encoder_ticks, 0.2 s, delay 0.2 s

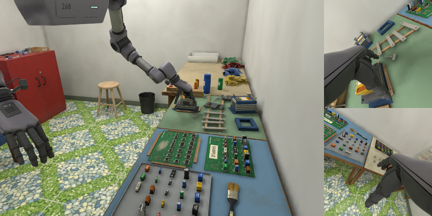R joints -66 53 136 -17 -39 66, 219 -351 1000, 0 0 -100, 100 0 0, 96, tips 15 -12 123, 26 105 124, 5 106 125, -16 106 122, -40 102 103. L joints -34 30 96 -9 -32 52, 281 484 847, 0 7 -100, -92 -39 -3, 71, tips 15 12 123, 26 -105 125, 5 -44 74, -11 -40 66, -27 -38 60. Torso joints 618. Base. Camera 755 -583 1316, -47 79 -40, 86 50 -2
1295,2654,3591,1855,1601,2798,96,15,-12,123,26,105,124,5,106,125,-16,106,122,-40,102,103,1659,2394,3144,1946,1681,2644,71,15,12,123,26,-105,125,5,-44,74,-11,-40,66,-27,-38,60,618,0,0,2048

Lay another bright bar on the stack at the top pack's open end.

1295,2654,3591,1855,1601,2798,96,15,-12,123,26,105,124,5,106,125,-16,106,122,-40,102,103,1685,2399,3177,1981,1628,2609,53,15,-2,124,24,-92,126,5,-43,74,-11,-40,67,-27,-38,60,618,0,0,2048
